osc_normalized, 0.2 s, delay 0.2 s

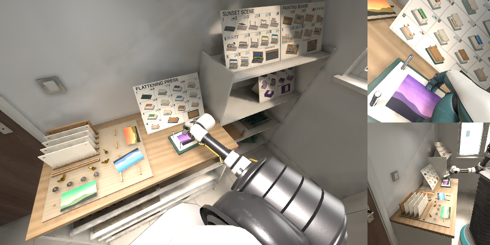R 441 -428 36, 0 0 -100, 99 -17 0, 61, tips 15 9 124, 23 84 125, 6 86 125, -10 42 58, -22 41 53. Base. Head -40 46. Camera 54 -57 707, 53 -44 -72, -64 -77 0

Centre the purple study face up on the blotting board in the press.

[0.000, 0.000, 0.000, 0.000, 0.000, 0.000, -0.57, 0.001, -0.006, 0.000, 0.000, 0.000, 0.000, 0.000, 0.007, -0.001, 0.001, -0.004, 0.014, -0.001, -0.001, 0.008, 0.000, 0.000, 0.000, 0.000, 0.000]
